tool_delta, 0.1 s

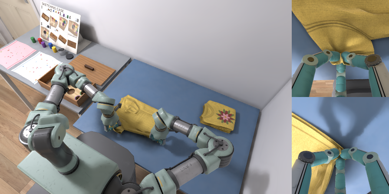R 86 990 454, 0 100 0, -50 0 -87, 2, tips 0 -11 143, 7 4 142, -7 4 142. L -180 984 527, 0 100 0, 100 0 -4, 2, tips 0 10 143, 8 -4 143, -8 -3 143. Base. Camera 1016, 1 79 61, 100 -1 0

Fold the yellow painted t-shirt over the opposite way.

R500514500500500500508t500518489i478488484m521488484 L490495501500500500511t500482489i477512483m524512482 B500500500
